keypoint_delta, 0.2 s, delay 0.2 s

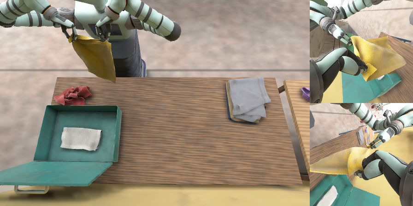R -412 668 566, 0 87 -50, 100 -1 -1, 0, tips 13 29 105, 18 42 105, 3 42 105. L -246 667 566, 0 87 -50, 100 1 2, 0, tips 10 -34 104, 17 -34 102, 4 -43 105. Base. Camera 1135, -1 94 33, 100 1 0

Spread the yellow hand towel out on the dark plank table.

R502500499500501501500501501t505535481i497476486m501488493 L502501499t507467481i498515490m500512494 B509551500
